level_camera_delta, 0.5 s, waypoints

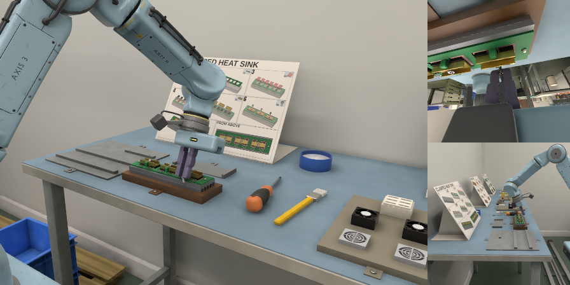R -63 283 739, -22 91 -34, 83 0 -56, 8. Base. Camera 335, 0 28 96, 100 -2 0

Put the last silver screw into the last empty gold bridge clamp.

R502477505501500499498 B500500500
